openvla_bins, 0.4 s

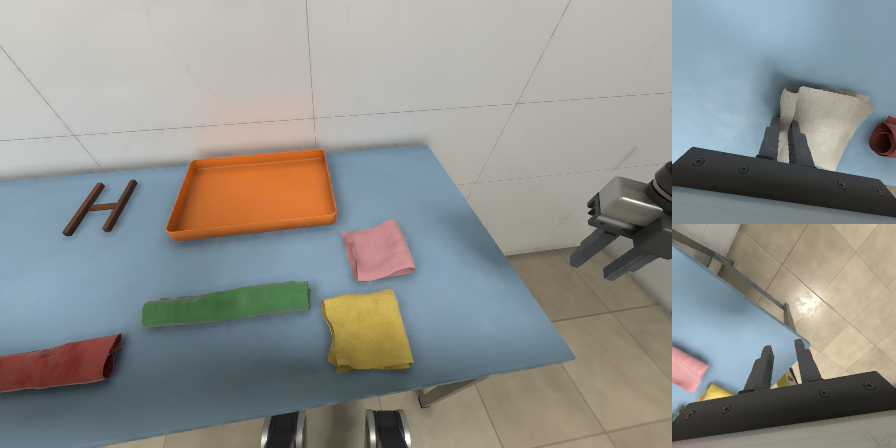R 370 57 367, 0 66 75, 85 39 -35, 30. L -743 252 351, 7 65 76, 99 -16 4, 13. Base. Head 0 49. Camera 443, 0 -66 -75

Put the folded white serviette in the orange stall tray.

128 128 128 128 128 128 70 130 113 113 128 126 131 21 128 128 128 128 128
